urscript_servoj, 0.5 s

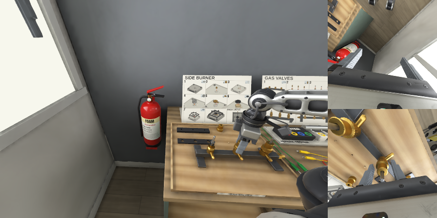R joints 52 112 -67 122 -85 72 160, 254 -467 91, 0 0 -100, -53 85 0, 47. L joints 147 3 -133 45 -27 111 -150, 455 101 476, 0 0 -100, 0 100 0, 110. Torso joints 429. Base. Head -29 32. Camera 119 -43 464, 75 -41 -52, -48 -88 0
servoj([0.9123, 1.9476, -1.1721, 2.1257, -1.4914, 1.2643, 2.7932]) # right
rq_move(145) # right
servoj([2.5681, 0.0573, -2.3287, 0.7798, -0.4747, 1.9365, -2.6139]) # left
rq_move(0) # left
set_torso([0.429])
set_base([0.000, 0.000, 0.0000])
set_head([-0.5008, 0.5513])

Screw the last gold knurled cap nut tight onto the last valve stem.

servoj([0.9760, 1.9622, -1.0051, 2.0917, -1.3819, 1.4706, 2.4888]) # right
servoj([2.5668, 0.0549, -2.3286, 0.7736, -0.4748, 1.9400, -2.6152]) # left
set_base([0.000, 0.000, -0.0003])
